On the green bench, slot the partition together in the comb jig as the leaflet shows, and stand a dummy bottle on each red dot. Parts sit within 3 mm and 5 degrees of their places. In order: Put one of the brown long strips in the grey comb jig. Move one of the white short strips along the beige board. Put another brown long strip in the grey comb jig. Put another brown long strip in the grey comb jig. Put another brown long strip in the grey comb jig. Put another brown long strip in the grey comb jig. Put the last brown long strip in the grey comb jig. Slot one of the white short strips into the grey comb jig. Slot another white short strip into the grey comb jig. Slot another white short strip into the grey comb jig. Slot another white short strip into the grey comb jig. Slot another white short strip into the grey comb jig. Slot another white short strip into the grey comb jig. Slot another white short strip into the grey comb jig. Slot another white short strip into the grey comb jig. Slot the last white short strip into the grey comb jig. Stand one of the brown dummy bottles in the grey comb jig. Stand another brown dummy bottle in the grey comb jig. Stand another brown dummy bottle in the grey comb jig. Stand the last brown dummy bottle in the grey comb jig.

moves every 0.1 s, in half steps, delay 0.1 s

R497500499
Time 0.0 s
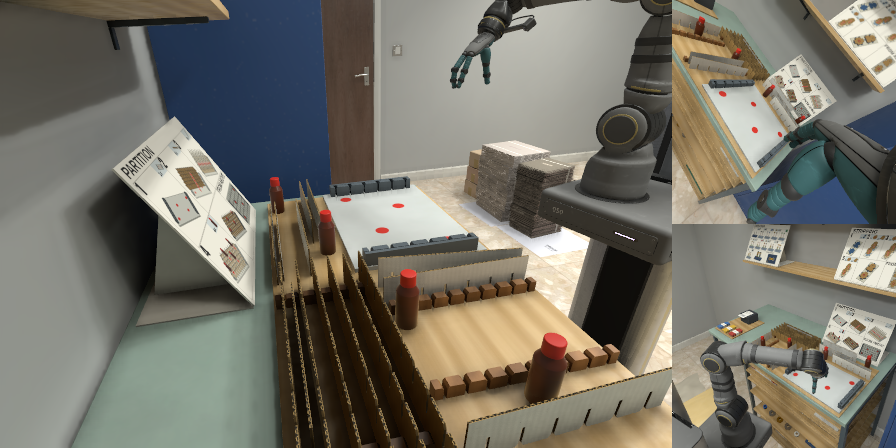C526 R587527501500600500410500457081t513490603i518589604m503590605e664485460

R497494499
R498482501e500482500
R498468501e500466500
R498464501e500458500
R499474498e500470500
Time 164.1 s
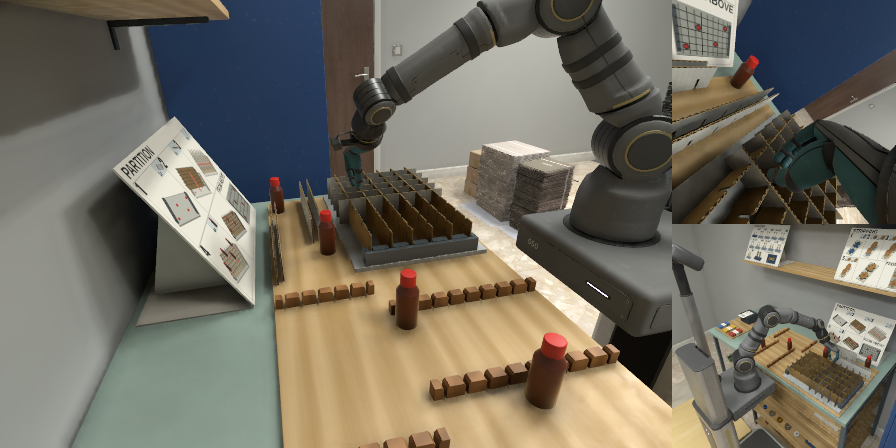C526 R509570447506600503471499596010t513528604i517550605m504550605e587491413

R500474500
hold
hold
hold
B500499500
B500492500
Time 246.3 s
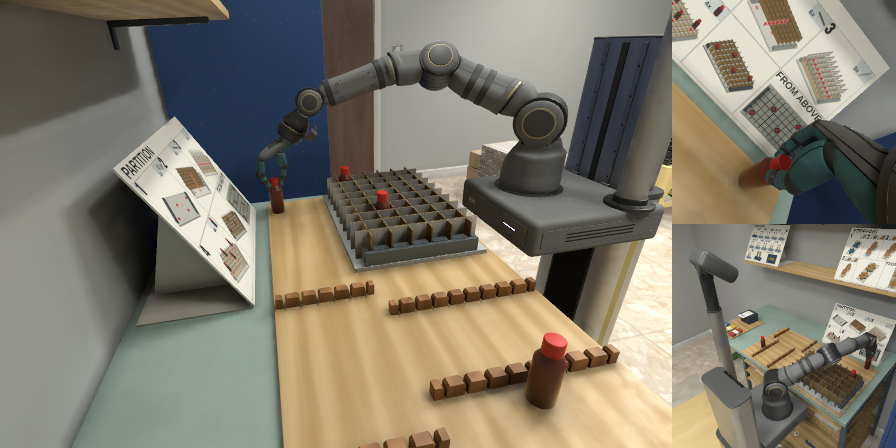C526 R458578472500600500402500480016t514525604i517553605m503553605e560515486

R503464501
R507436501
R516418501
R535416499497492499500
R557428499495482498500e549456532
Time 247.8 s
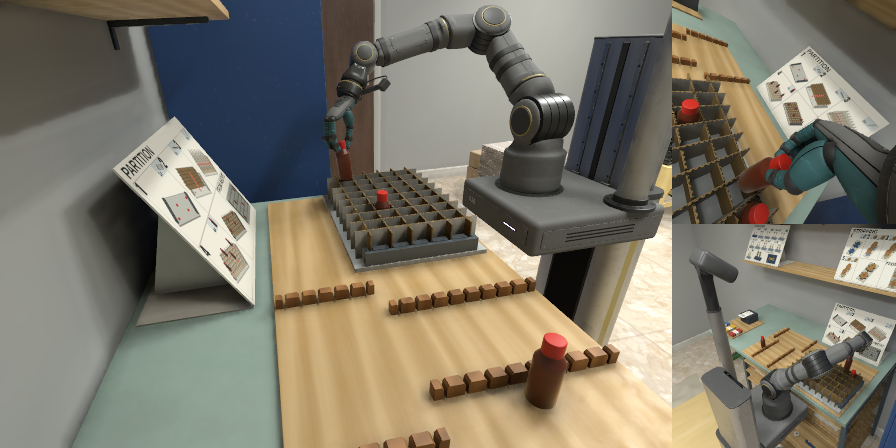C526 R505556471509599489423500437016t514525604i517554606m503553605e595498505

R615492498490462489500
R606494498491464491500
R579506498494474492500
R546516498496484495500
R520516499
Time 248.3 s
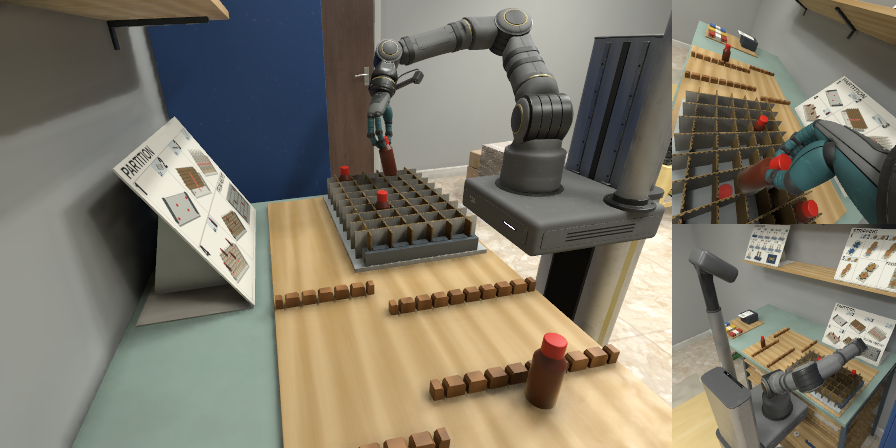C526 R529555470519597487442500419016t514525604i517554606m503553605e610500511

hold
R500502500499500498500
hold
hold
hold
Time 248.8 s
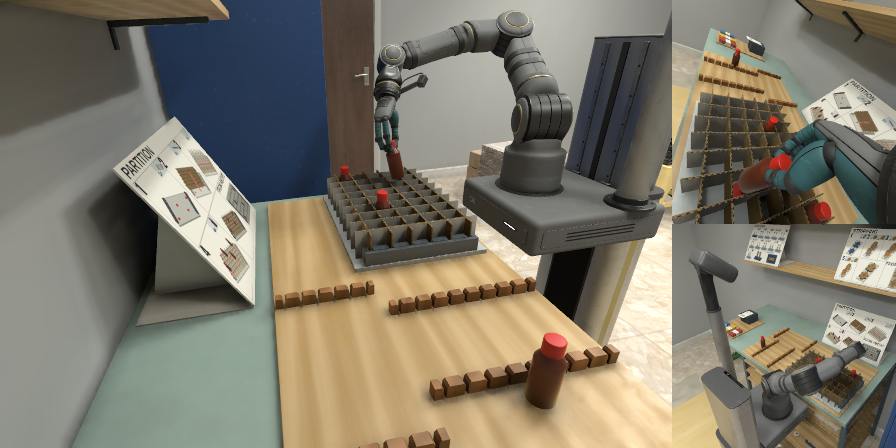C526 R532557470520597486444500417016t514525604i517554606m503553605e611501512

hold
R502502499498500501500
R503506501496500502500
R504510500495502503500
R504510500
R504512498
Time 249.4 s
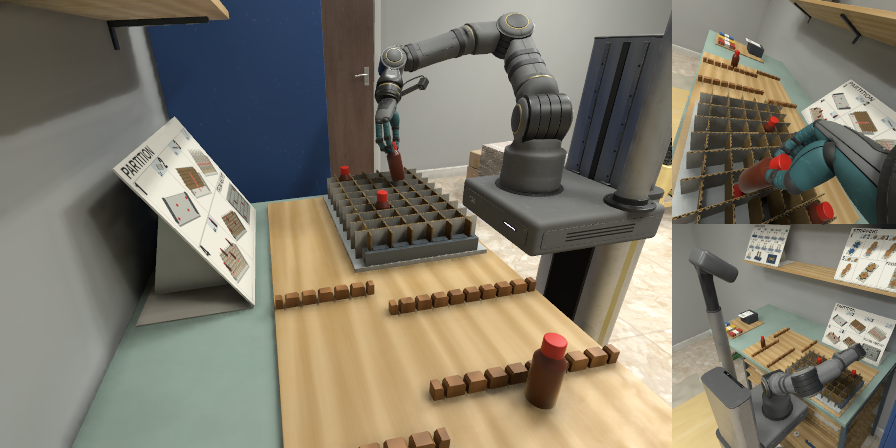C526 R533558470519597484444497417016t514525604i517554606m503553605e612502513

R502514499498500501500
R498512501
R495506503
R497506499501500502500
R503512496504500505500
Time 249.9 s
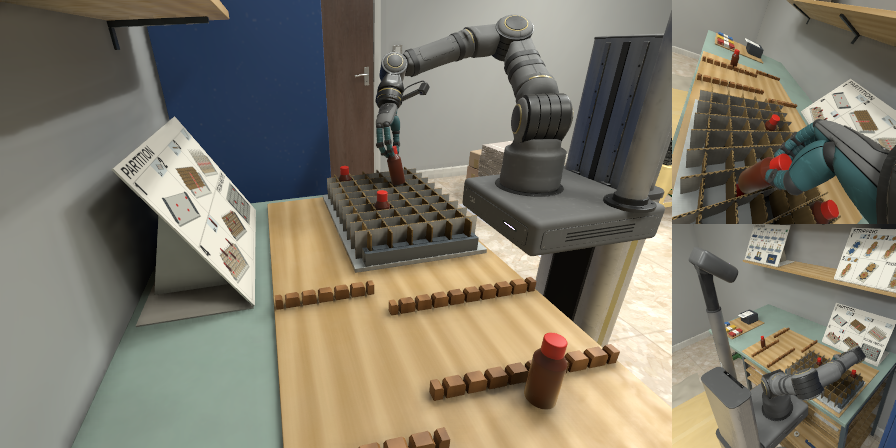C526 R533561470519597483444496417016t514525604i517554606m503553605e612503514

R511520490508500512500
R518524487514500520500
R522534485517500525500
R522542485517500527500
R515548490515500522500
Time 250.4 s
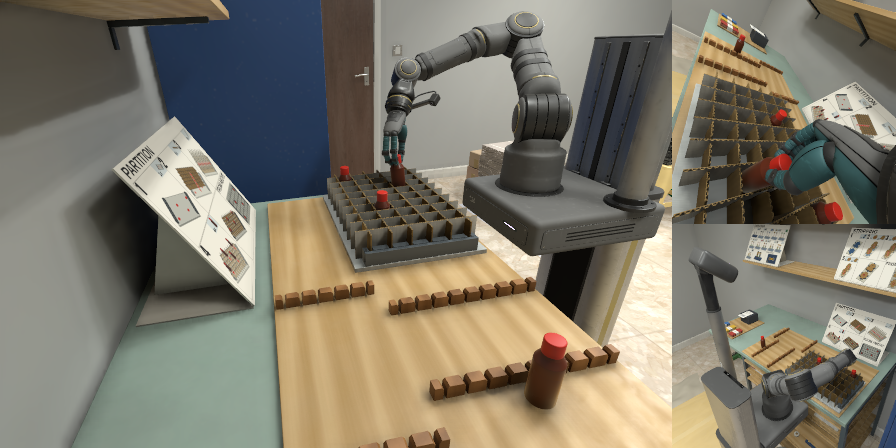C526 R536567468506599491444496417016t514525604i517554606m503553605e617502513

R508544494510500515500
R501536497505500506500
R499524498
hold
R498504501
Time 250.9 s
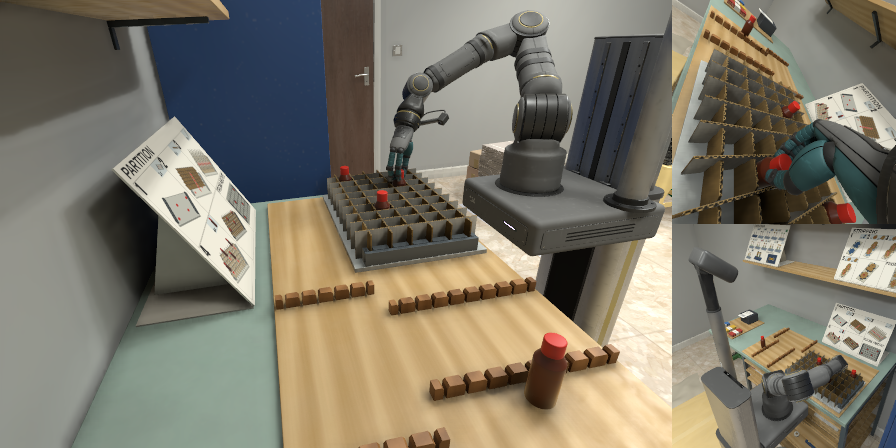C526 R537575467498600497445496417016t514525604i517554606m503553605e620501512

hold
R498500501
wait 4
R497500499
hold
hold
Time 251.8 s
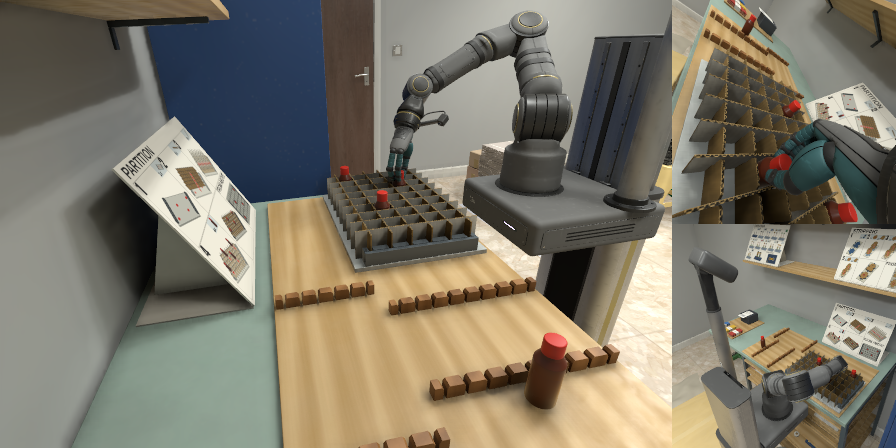C526 R537575467498600497444496417016t514525604i517554606m503553605e620502512

hold
Rt499501500i501499500m501500500
Rt500500501i500499500m500499500
Rt500499500i500501500m500501500
Ri499502500m500501500
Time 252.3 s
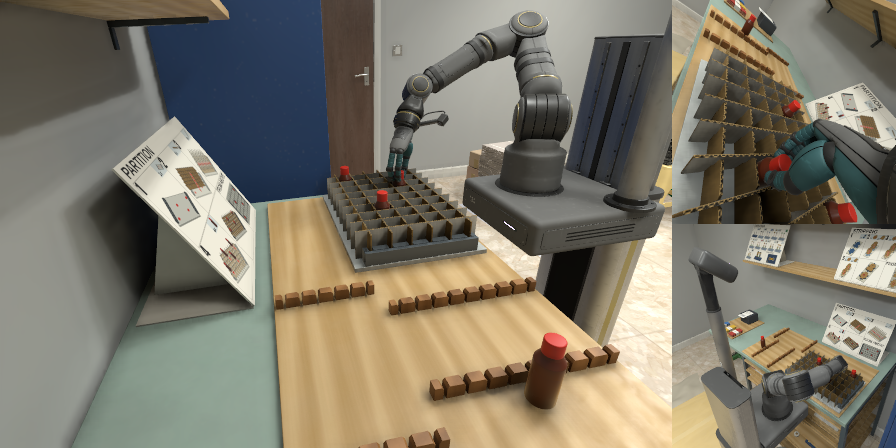C526 R537575467498600497444496417018t514523605i517554606m503554605e620501512

R498496501t500499499i500503500m500502500
R498484501t500498500i500503500m500503500
R497454499t500491500i500508500m500509500
R500428496t499493500
R504412476500496500500i501505500
R508416452500492500500
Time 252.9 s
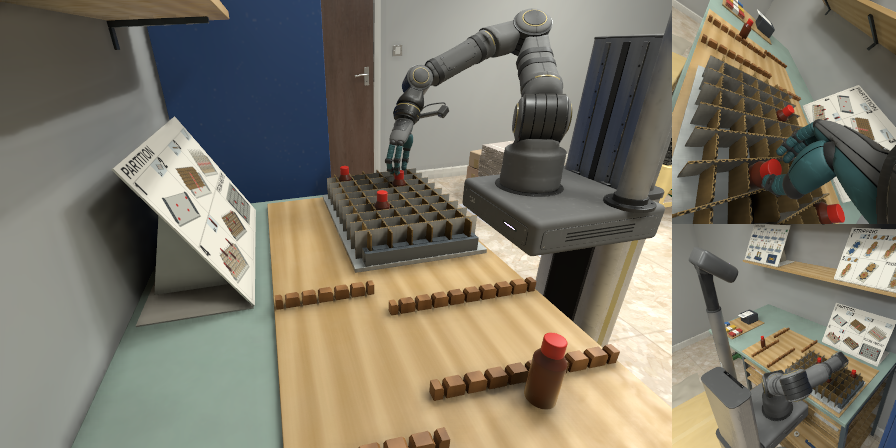C526 R537568467497600498444497417033t514517605i517562606m503562606e622500511

R510444420500486500500
R514478394500482500500
R516502380499480498500
R517508377499480498500
R519508378499482498500
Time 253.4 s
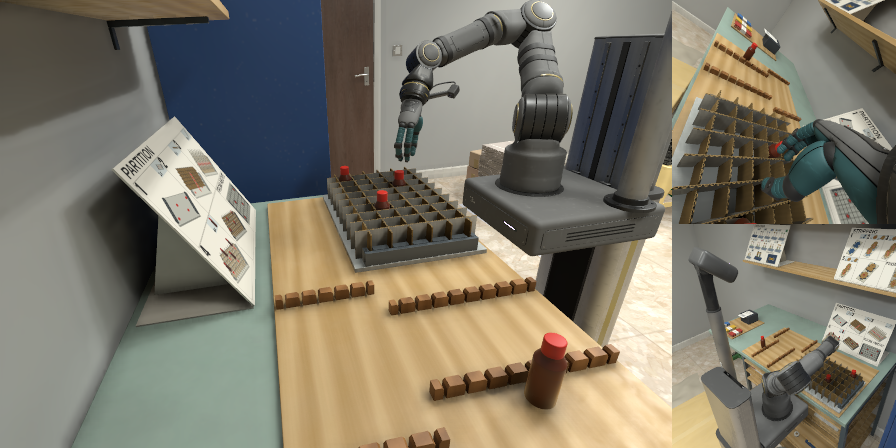C526 R539558449498600498453497412036t513515604i518564606m503564606e619496507

R519508378500480500500
R519508378500480500500e438470450
R518510376500480500500
R518508376500482500500
R518508376498480501500
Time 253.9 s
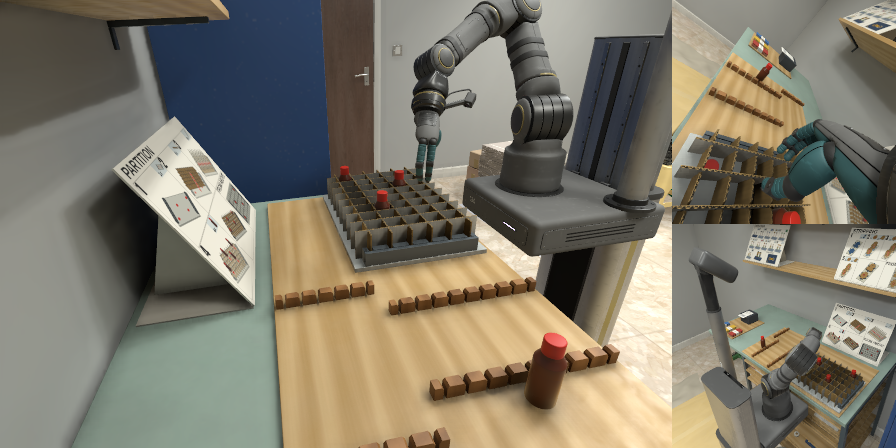C526 R544560422499600499467499405036t513515604i518564606m503564606e605489497

R517508379498480501500
R517508379498480501500
R517508377500482500500
R517508377500482500500
R517508377498480501500
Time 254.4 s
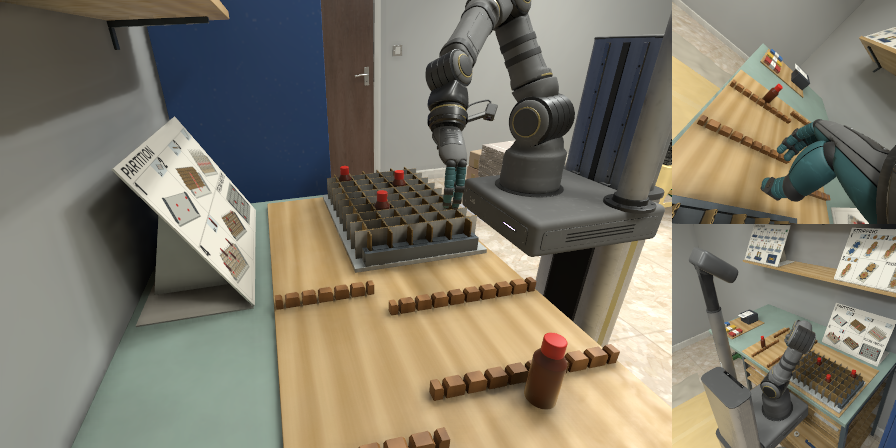C526 R548562394500600499482499402036t513515604i518564606m503564606e591485480

R517508379498480501500
R517506377498480501500
R517506377500482500500
R517508377500482500500
R517510379500480500500
